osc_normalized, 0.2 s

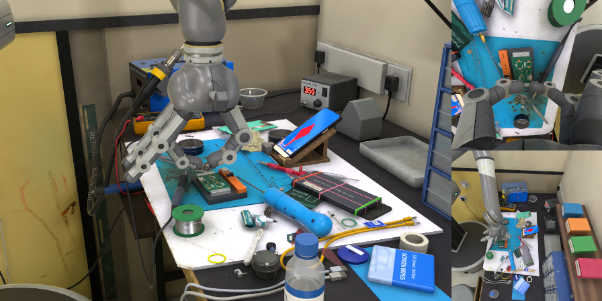R 479 -61 43, -2 0 -100, -99 -11 2, 7, tips 0 -17 158, 30 123 159, 0 14 160, -30 121 160. Base. Camera 402 -833 381, 13 92 -37, 99 -15 -1

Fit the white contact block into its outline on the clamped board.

[0.053, -0.064, -0.003, 0.005, 0.018, -0.339, 0.90, 0.000, 0.000, 0.000, 0.000, 0.000, 0.000, 0.000, 0.000, 0.000, 0.000, 0.000, 0.000, 0.000, 0.000, 0.000]
